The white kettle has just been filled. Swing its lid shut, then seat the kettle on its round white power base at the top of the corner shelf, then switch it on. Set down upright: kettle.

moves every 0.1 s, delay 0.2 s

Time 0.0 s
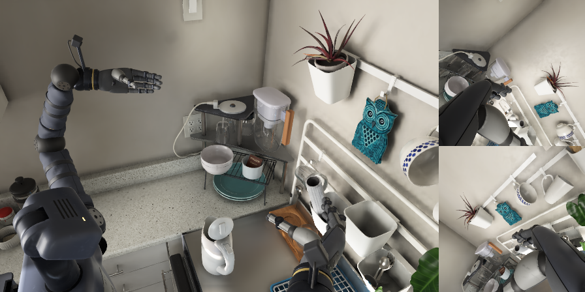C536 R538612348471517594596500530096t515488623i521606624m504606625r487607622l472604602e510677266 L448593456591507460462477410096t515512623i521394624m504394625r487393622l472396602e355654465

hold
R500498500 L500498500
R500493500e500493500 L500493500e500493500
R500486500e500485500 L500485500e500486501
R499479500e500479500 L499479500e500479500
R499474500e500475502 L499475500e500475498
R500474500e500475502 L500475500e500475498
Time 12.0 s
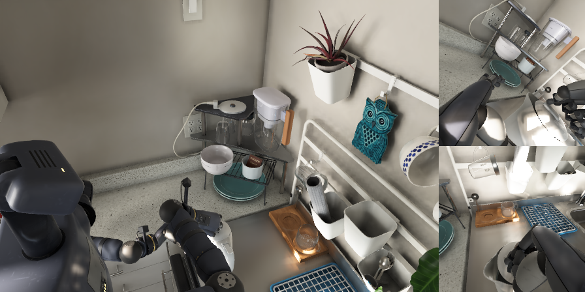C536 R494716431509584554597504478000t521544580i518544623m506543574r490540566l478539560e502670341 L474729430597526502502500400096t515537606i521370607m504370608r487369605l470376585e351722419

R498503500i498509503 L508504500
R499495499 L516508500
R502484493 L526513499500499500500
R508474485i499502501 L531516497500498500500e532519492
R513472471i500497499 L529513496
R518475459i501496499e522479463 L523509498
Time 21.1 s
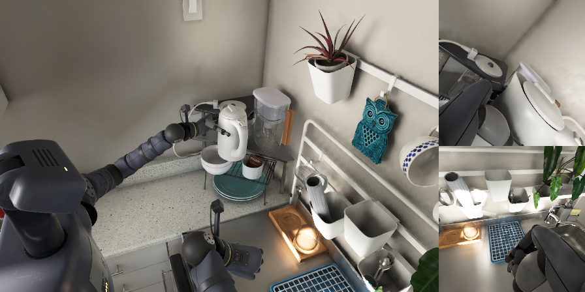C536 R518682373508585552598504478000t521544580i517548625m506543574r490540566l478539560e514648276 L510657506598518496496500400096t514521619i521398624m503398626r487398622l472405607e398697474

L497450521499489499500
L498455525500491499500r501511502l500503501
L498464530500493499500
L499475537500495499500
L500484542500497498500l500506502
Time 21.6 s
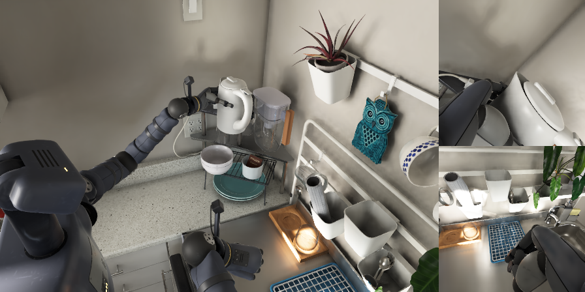C536 R518682373508585553598504478000t521544580i517548625m506543574r490540566l478539560e514648276 L510634521597518513514500401096t514521620i521398624m503398626r487398622l472405607e412684478

L500492547e508485503
L500496548e508484503
L500497546500499499500e510483502
L500497541
L499498533
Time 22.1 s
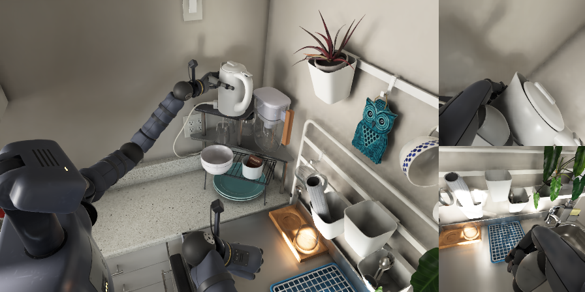C536 R518682373508585552598504478000t521544580i517548625m506543574r490540566l478539560e514648276 L512631547597518516516500401096t514521619i521398624m503398626r487398622l472405607e418676479

L499499525
L500498517
L500497511
L499496504
hold
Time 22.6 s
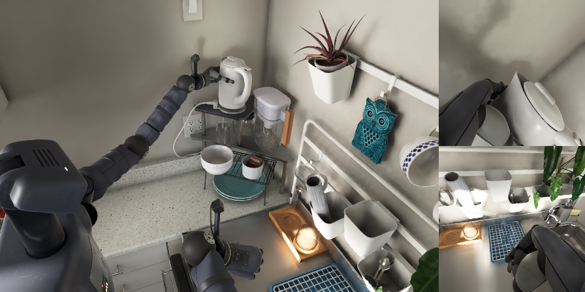C536 R518682373508585552598504478000t521544580i517548625m506543574r490540566l478539560e514648276 L512633561597518516517500401096t514521619i521398624m503398626r487398622l472405607e423669479

hold
hold
hold
hold
hold
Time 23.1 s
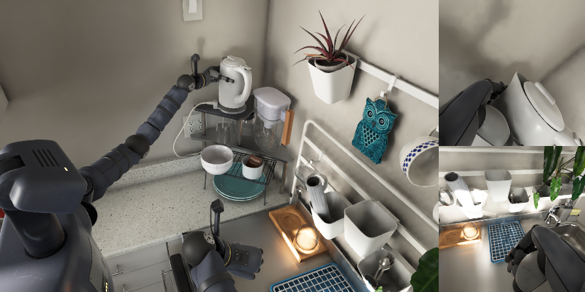C536 R518682373508585552598505478000t521544580i517548625m506543574r490540566l478539560e514648276 L512633562597518517517500401096t514521619i521398624m503398626r487398622l472405607e423669479

L498495497
L498494497
hold
hold
hold
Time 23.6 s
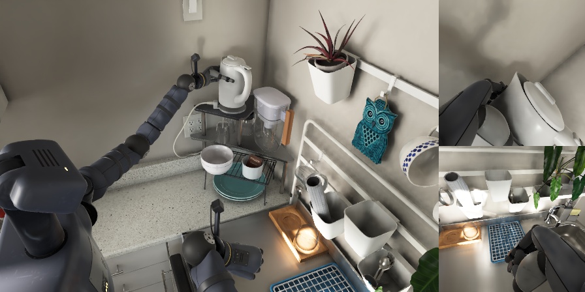C536 R518682373508585552598505478000t521544580i517548625m506543574r490540566l478539560e514648276 L512632562597518517517500401096t514521619i521398624m503398626r487398622l472405607e424668479

L499499498499500499500
L499501498
L499503498499500498500
L498503497
L498503497
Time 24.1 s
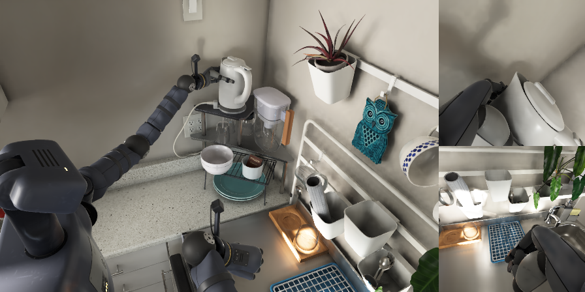C536 R518682373508585552598505478000t521544580i517548625m506543574r490540566l478539560e514648276 L512634562597517516517499401096t514521619i521398624m503398626r487398622l472405607e423669479

L498502497
L498501498
L498501498
L499501497
L499500497
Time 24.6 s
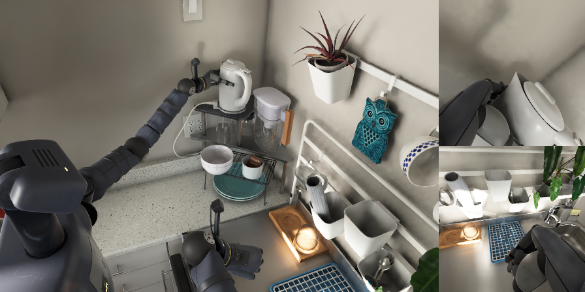C536 R518682373508585552598505478000t521544580i517548625m506543574r490540566l478539560e514648276 L512637562597517516517499401096t514521619i521398624m503398626r487398622l472405607e422672479

hold
hold
hold
hold
hold
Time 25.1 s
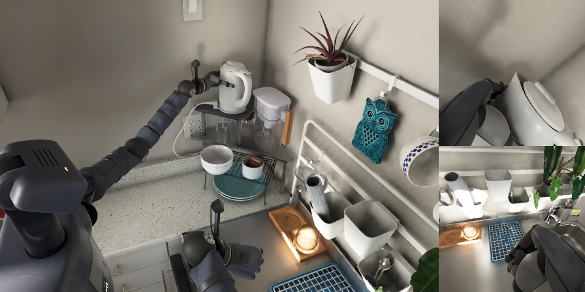C536 R518682373508585552598505478000t521544580i517548625m506543574r490540566l478539560e514648276 L512638562597517517517499401096t514521620i521398624m503398626r487398622l472405607e422672479

L498496497
hold
hold
L498498497500500500500t503488504i500515502m501513500r500505501l500502501
Lt499500500i500501500m500500501r500500501l500499500
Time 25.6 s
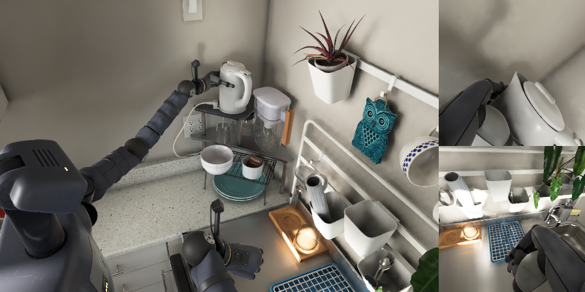C536 R518682373508585552598505478000t521544580i517548625m506543574r490540566l478539560e514648276 L512638562597517517517499401096t514521620i521398624m503398626r487398622l472405607e422672479

Lt499501499i500499500m500499500r500499500
Lt499503498i500498501m500498500r500498500l500498499
Lt501502498m500497499r500497499l500497499
Lt501504497i500492497m500492496r500491496l500492496
Lt501507494i500484490m501488492r501485491l500485491
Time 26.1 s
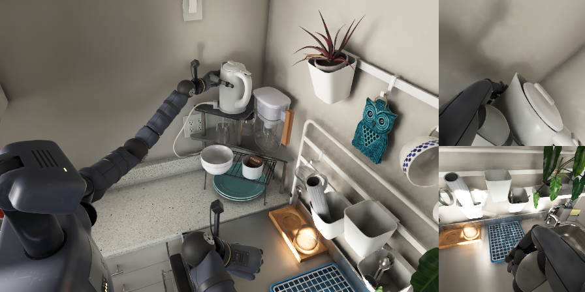C536 R518682372508585553598504478000t521544580i517548625m506543574r490540566l478539560e514648276 L512637561597516517517499401096t513525617i521393624m503394625r486394622l472403606e422672479

Lt501505496i500484489m501488492r501488493l500483488
Lt502500500i500492494m501492495r501492495
Lt500498501i500499499
L499500500t500497501l500497497
hold
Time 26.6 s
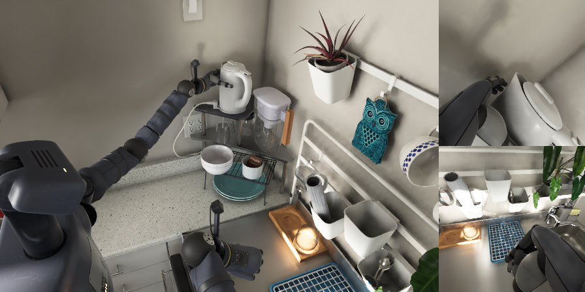C536 R518682372508585553598504478000t521544580i517548625m506543574r490540566l478539560e514648276 L512638561597517517517499401096t515529614i521378614m504380617r487379613l472384593e422673479

L497499498
L492498495
L485497492
L477495489
L474494486e470505506
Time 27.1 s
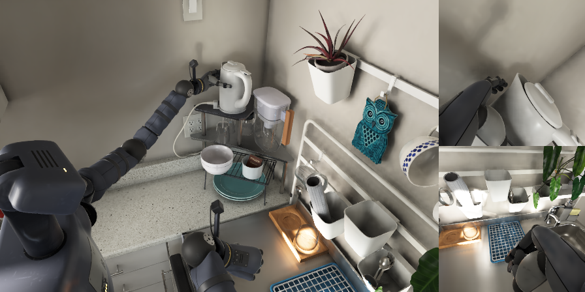C536 R518682372508585553598505478000t521544580i517548625m506543574r490540566l478539560e514648276 L509637559597517517517499401096t515527615i521379615m504380617r488379613l472384593e418675480

L474492485500500501500
L477489485501500504500
L482484485503501507500
L486478484505501511500
L489472484506500514500
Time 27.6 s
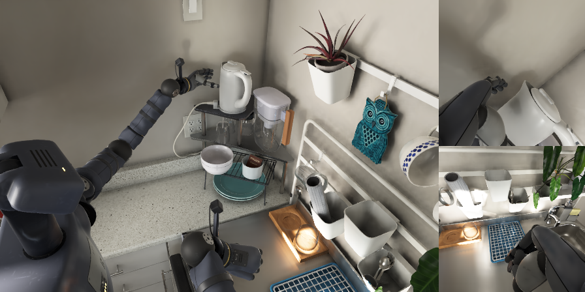C536 R518682372508585553598504478000t521544580i517548625m506543574r490540566l478539560e514648276 L496632552596521517517502402096t515527615i521379615m504380617r488379613l472384593e404675482

L492469484507500515500
L495470483507500516500
L501473484507500517500
L509475484507500517500
L518479485507500516500
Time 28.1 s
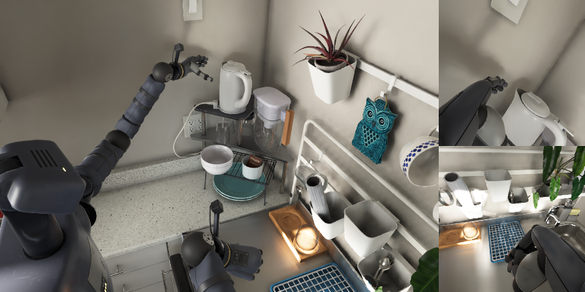C536 R518682372508585553598504478000t521544580i517548625m506543574r490540566l478539560e514648276 L492618544587545522515519403096t515527615i521379615m504380617r488379613l472384593e408664484

L524481485507500516500
L527483485507500516500
L527483484507500516500
L527483484507499516500
L527483485507499516500
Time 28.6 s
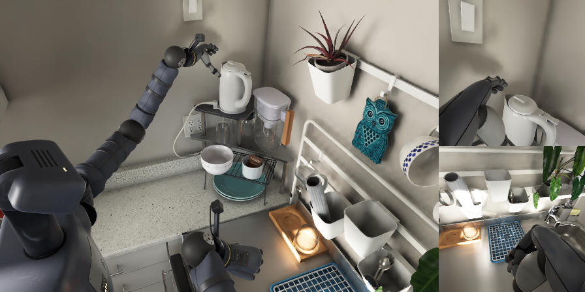C536 R518682372508585553598504478000t521544580i517548625m506543574r490540566l478539560e514648276 L503609536569566529506535407096t515527615i521379615m504380617r488379613l472384593e425651480

L524485486506500514500
L518488489505500511500
L511493494504500507500
L504497498
hold
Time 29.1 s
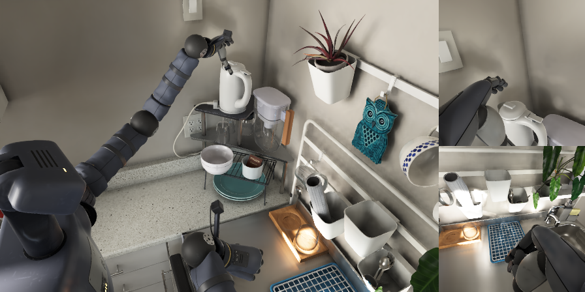C536 R518682372508585553598505478000t521544580i517548625m506543574r490540566l478539560e514648276 L513602529553577537497545411096t515527615i521379615m504380617r488379613l472384593e437638472

hold
hold
hold
hold
L501501501
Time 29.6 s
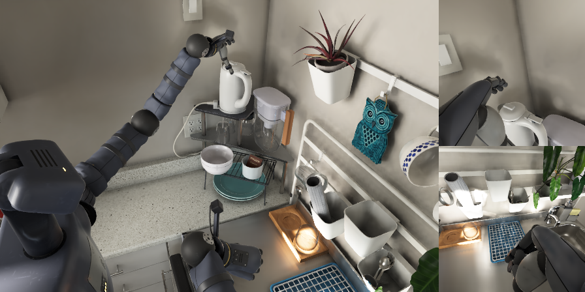C536 R518682372508585553598504478000t521544580i517548625m506543574r490540566l478539560e514648276 L513602530553576537497546411096t515527615i521379615m504380617r488379613l472384593e438638472

L502502502
L501502502
hold
L500500500
hold
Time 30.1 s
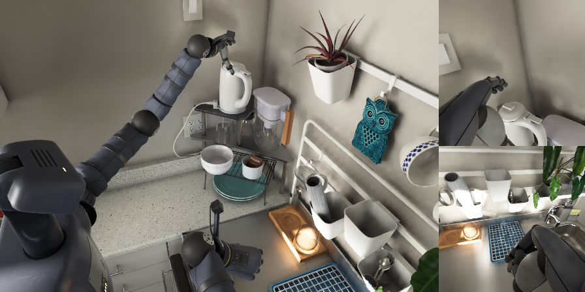C536 R518682372508585553598504478000t521544580i517548625m506543574r490540566l478539560e514648276 L514603530553576537497546411096t515527615i521379615m504380617r488379613l472384593e438639472

hold
Lt517489505i501497498m500497499
Lt547463504i503490493m500492499r499495498l499498498
Lt562432490i504486491m500478493r498487493l495497497
Lt546411469i505483486m500472488r496484490l491493492
Lt503409458i503487489m500480489r496485490l490496495
Lt477434466i502492492r497491493l492495494
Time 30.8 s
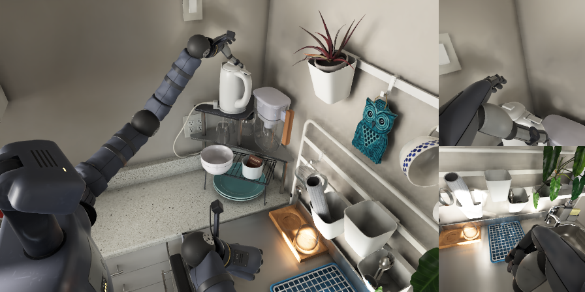C536 R518682372508585553598504478000t521544580i517548625m506543574r490540566l478539560e514648276 L514603530553576537497546411096t573478614i524367607m504363613r486369608l470383593e438638472

Lt480467481i500498498m500497497l496498497
Lt491494499i496511511m500505505
Lt495514512i491537525m499540522r501523516l500505505
Lt486529516i491568526m500589509r504569518l505542518
Lt473540509i495572514m502594470r507595484l514575500
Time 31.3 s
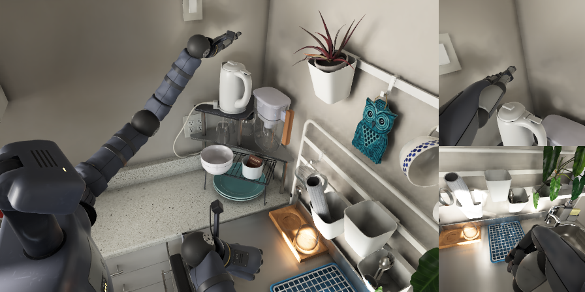C536 R518682372508585553598504478000t521544580i517548625m506543574r490540566l478539560e514648276 L514602530553576537497546411027t563400576i524366607m504352608r483358600l461379588e438638472

Lt466541495i500552500m503562452r506573449l515570469
Lt475527491i501524496m502520466l504538456
Lt486516496i500505499r501504477l503508473
Lt494503495i500503499m500501494r500500494l504501493
L501500500t498502498l502500497
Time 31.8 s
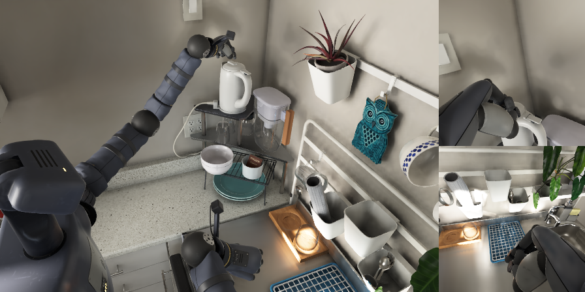C536 R518682372508585553598504478000t521544580i517548625m506543574r490540566l478539560e514648276 L514602530553576537497546411000t526452584i517448626m506456579r490460569l476461565e438638472

L506504503t498502499i500503499m500500497
L513508506t499501499
L522513511
L527517513
L525518512
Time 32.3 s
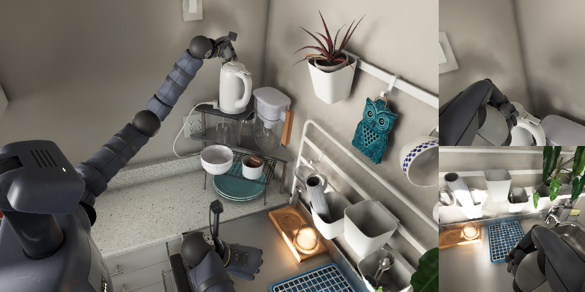C536 R518682372508585553598504478000t521544580i517548625m506543574r490540566l478539560e514648276 L518605532553576537497545411000t521456581i517453624m506457574r490460566l478461560e441638470

L519518510
L511516507
L505515504
L502513502
L501511501
